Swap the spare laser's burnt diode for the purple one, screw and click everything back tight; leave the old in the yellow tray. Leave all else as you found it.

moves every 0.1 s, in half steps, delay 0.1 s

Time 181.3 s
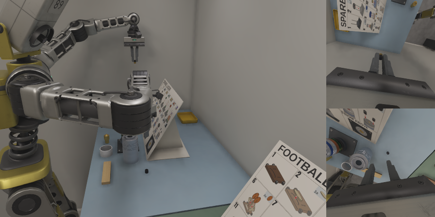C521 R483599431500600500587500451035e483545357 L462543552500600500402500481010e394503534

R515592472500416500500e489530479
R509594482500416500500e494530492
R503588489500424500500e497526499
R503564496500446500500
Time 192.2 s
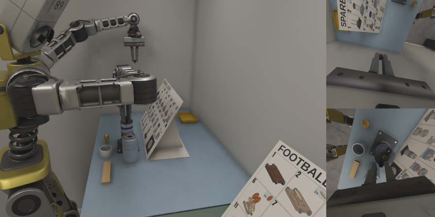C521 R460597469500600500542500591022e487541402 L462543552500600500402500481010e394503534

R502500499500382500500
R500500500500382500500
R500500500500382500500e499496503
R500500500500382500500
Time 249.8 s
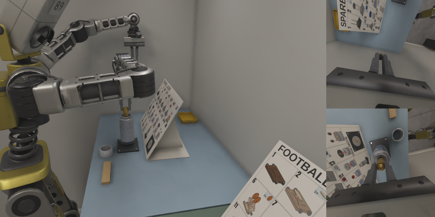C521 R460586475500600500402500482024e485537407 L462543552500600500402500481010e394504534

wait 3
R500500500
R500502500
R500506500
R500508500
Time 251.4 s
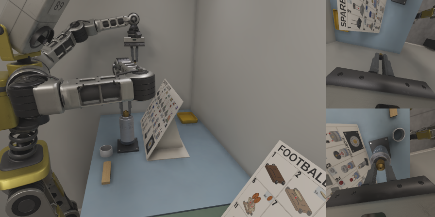C521 R459590475500600501402501482024e485539407 L461543552500600500402500481010e394504534

hold
R500506500
R500504500
R502502499
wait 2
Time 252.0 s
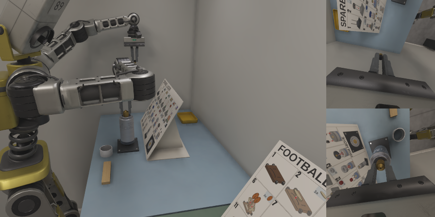C521 R459590475500600500402500482024e485539407 L461543552500600500402500481010e394504534

hold
R503502501
hold
hold
hold
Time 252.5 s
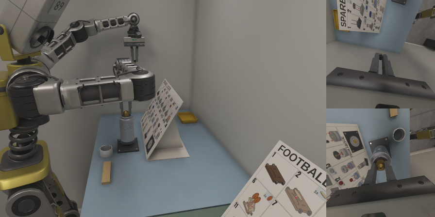C521 R460590475500600500402500482024e485540407 L462543552500600500402500481010e394504534

R500502500
R500506500
hold
hold
R502504499500550500500
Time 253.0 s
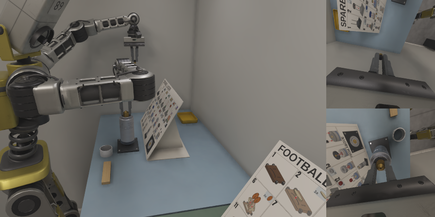C521 R460591475500600500402500482024e485540407 L462543552500600500402500481010e394504534

R502504499500600500500e501492497
R502504499500616500500
R502504499500618500500
R503504501500620500500
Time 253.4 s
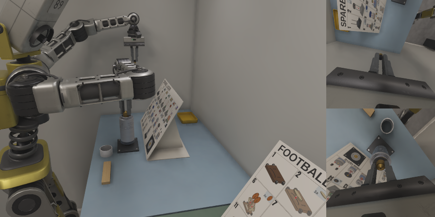C521 R459591475500600500412500548024e485539407 L461543552500600500402500481010e393503534

R502504499500620500500
R502504499500620500500
R502506499500618500500
R504506498500618500500
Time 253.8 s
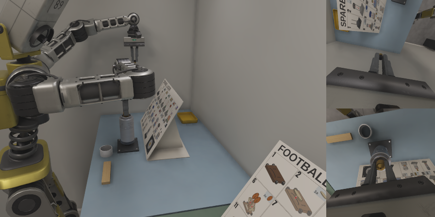C521 R459591475500600500493500600024e485538407 L461543552500600500402500481010e394503534

R504506498500620500500e499490498
R504504498500620500500
R504504498500620500500
R504504498500620500500
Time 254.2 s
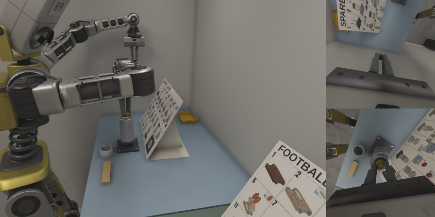C521 R459591475500600500573500568024e485536407 L461543552500600500402500481010e394504534

R504504498500618500500
R504506498500618500500
R501506497500620500500
R501504497500620500500
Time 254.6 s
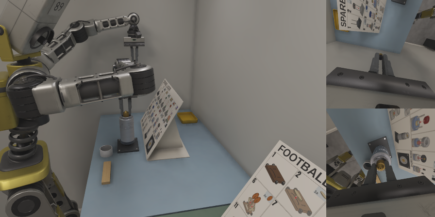C521 R460591475500600500599500487024e485535407 L461543552500600500402500481010e394504534

R501504497500618500500
R501504497500618500500
R501504497500620500500
R501504497500620500500
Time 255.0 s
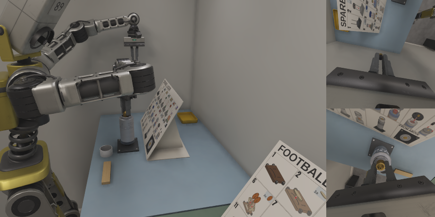C521 R460591475500600500553500415024e485534407 L461543552500600500402500481010e394504534

R501504497500620500500e499486498
R501504497500618500500
R499504498500618500500
R500504500500620500500
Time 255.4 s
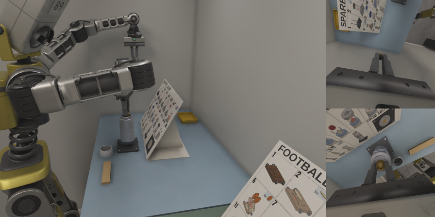C521 R460591475500600500467500405024e484531407 L461543552500600500402500481010e394504534

R500504500500612500500
R500504500500570500500
hold
R502504499500504500500
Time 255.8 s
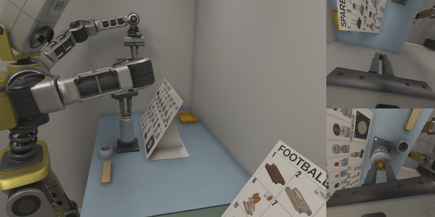C521 R460591475500600500424500435024e484530407 L461543552500600500402500481010e394504534

hold
R500506500500494500511
R500502500500452500500
R500498500500406500500
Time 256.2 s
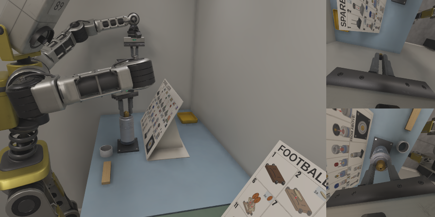C521 R460592475500600500435500424035e484531407 L462543552500600500402500481010e394504534

R500496500500386500500
R500498500500384500500
R500500500500382500500
R500500500500382500500
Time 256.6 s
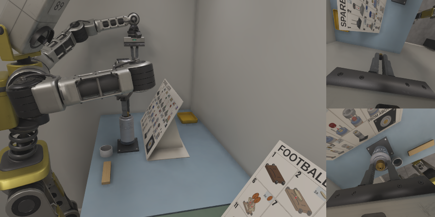C521 R460591475500600500515500401035e485533407 L462543552500600500402500481010e394504534

R500500500500382500500
R500500500500382500500
R500500500500382500500e500500500
R500500500500382500500
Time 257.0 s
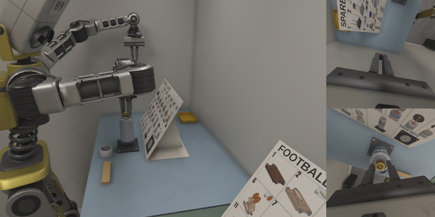C521 R460591475500600500586500450035e485534407 L462543552500600500402500481010e394504534

R500500500500382500500
R500502500500382500500
R500500500500384500500
R500500500500384500500
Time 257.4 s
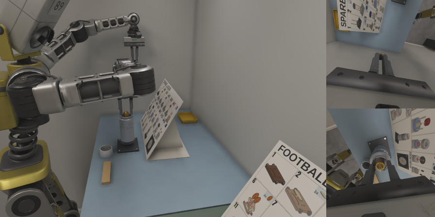C521 R460591475500600500597500525035e485536407 L462543552500600500402500481010e394504534

R500500500500382500500
R500500500500382500500
R500500500500382500500
R500500500500382500500
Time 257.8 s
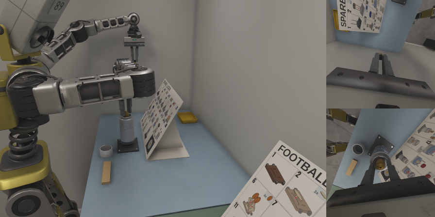C521 R460591475500600500542500591035e485537407 L462543552500600500402500481010e394504534

R500500500498382501500
R500500500498382501500
R500500500500382500500
R500500500500384500500e500498500
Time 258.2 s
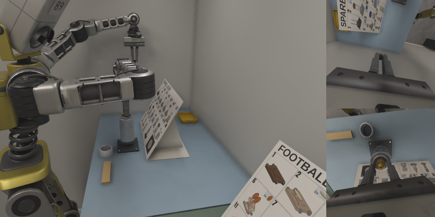C521 R460591475500600500447500585035e485539407 L462543552500600500402500481010e394504534

R500500500500384500500
R500500500500390500500
R500502500500430500500
R500500500500484500465
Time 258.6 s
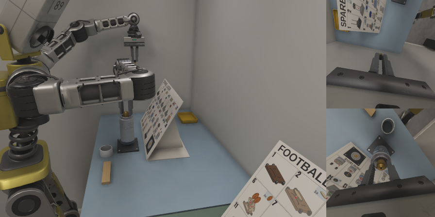C521 R460591475500600500405500530035e485539407 L462543552500600500402500481010e394503534

R500500500500546500500
R502500499500594500500
R502500499500614500500
R502500499499618498500
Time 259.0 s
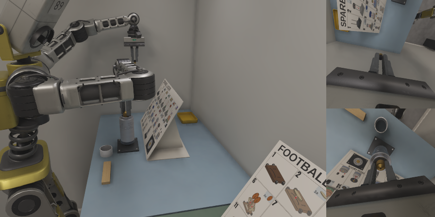C521 R459591475499600500425499566025e485539407 L461543552500600500402500481010e394503534

R502500499499620498500
R502500499500620500500e498486501
R502500499500618500500
R502500499500618500500
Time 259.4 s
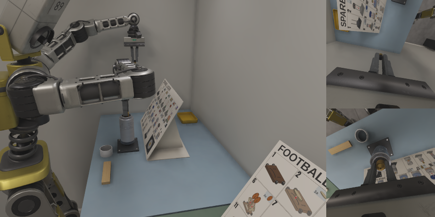C521 R459591475500600500515500599025e485537407 L461543552500600500402500481010e394504534

R502500499500618500500
R502500499500618500500
R502500499498618501500
R502500499498618501500
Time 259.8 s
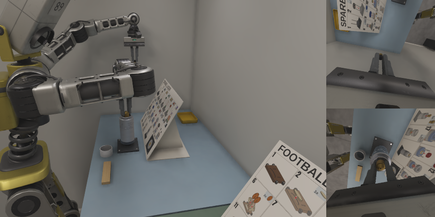C521 R459591475500600500586500551025e485536407 L461543552500600500402500481010e394504534

R502500499500618500500
R502500499500618500500
R501500497500618500500
R501500497500618500500
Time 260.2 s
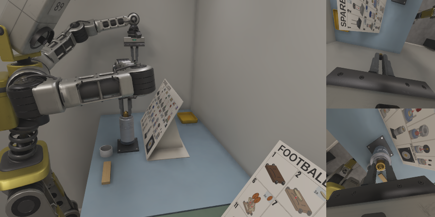C521 R460591475500600501594500465025e485535407 L462543552500600500402500481010e394504534

R501500497498618501500
R501500497498618501500
R502500499500618500500
R502500499500618500500
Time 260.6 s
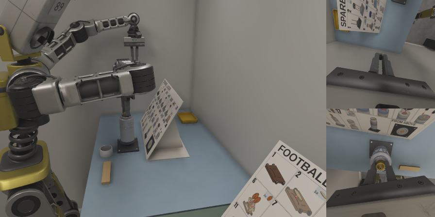C521 R460591475500600500532500405025e485534407 L462543552500600500402500481010e394504534

R502500499500618500500e498484501
R502500499500618500500
R502500499500618500500
R502500499500610500500
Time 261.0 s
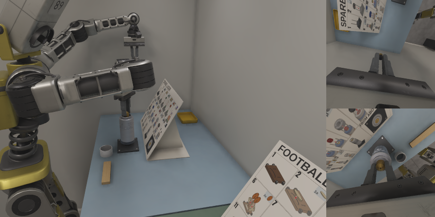C521 R460591475500600500447500415025e485531407 L461543552500600500402500481010e394503534

R502500499500568500500
R502500499500516500510
R502500499500454500500
R502500499500406500500
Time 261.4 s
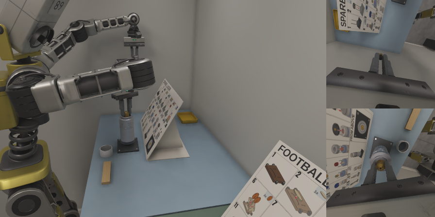C521 R460591475500600500434500425035e485531407 L462543552500600500402500481010e394503534

R500500500500386500500
R498500501500382500500
R498500501500382500500
R500500500500382500500
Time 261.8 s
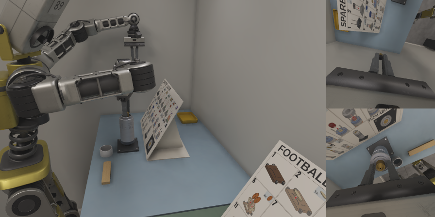C521 R460591475500600500515500401035e485533407 L462543552500600500402500481010e394503534

R500500500500382500500
R500500500502382499500
R500500500502382499500
R500500500500382500500
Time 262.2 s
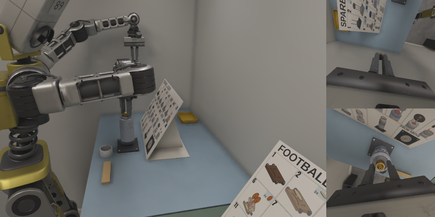C521 R460591475500600500586500450035e485535407 L462543552500600500402500481010e394503534

R500500500500382500500
R500500500500382500500e500502500
R500500500500384500500
R500500500500384500500
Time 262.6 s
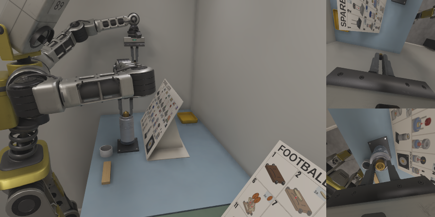C521 R460591475500600500594500535035e485536407 L462543552500600500402500481010e394503534

R500500500500382500500
R500500500500382500500
R500500500500382500500
R500500500500382500500
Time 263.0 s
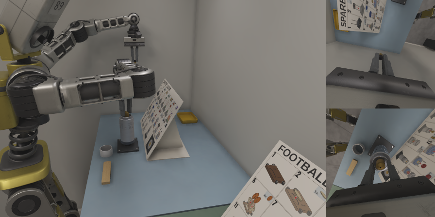C521 R460591475500600500532500595035e485538407 L462543552500600500402500481010e394503534

R500500500500382500500
R500500500500382500500
R500500500500382500500
R500500500500390500500e501496497
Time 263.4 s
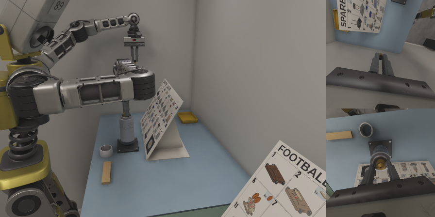C521 R460591475500600500447500585035e485539407 L462543552500600500402500481010e394503534

R500500500500432500500
R500500500500476500500
hold
hold
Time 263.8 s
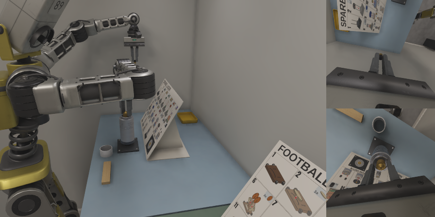C521 R460591475500600500423500564035e485539407 L462543552500600500402500481010e394503534

R500500500500550500465
R500500500500600500500
R501500497500618500500
R501500497500618500500
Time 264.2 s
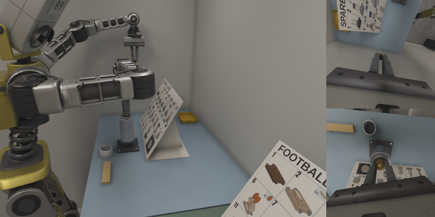C521 R460591475500600501472499596024e485538407 L462543552500600500402500481010e394503534

R502500499498618501500
R502500499498618501500
R499500498500618500500
R500500500500618500500
